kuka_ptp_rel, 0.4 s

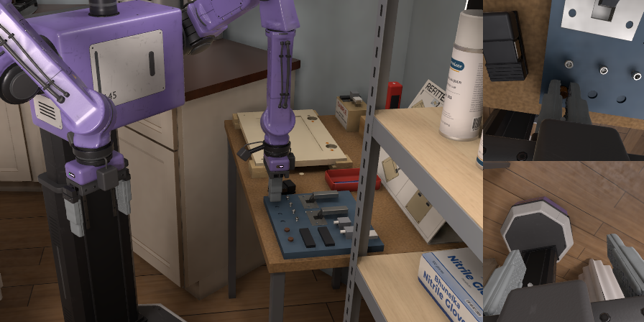R joints 166 28 5 140 118 44 -149, 341 -250 981, 0 0 -100, -1 -100 0, 94. L joints 129 3 -3 128 45 0 1, 344 268 814, 0 0 -100, 77 -64 0, 9. Torso joints 784. Base. Camera 1145 -757 1548, -60 67 -44, 74 67 1

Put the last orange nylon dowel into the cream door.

R: PTP_REL {A1 -0.08, A2 -0.16, A3 0.31, A4 -0.02, A5 0.09, A6 0.07, A7 0.20}
L: PTP_REL {A1 11.09, A2 2.39, A3 -9.88, A4 6.63, A5 -3.13, A6 -6.72, A7 -2.68}
L: GRIP(6.2)
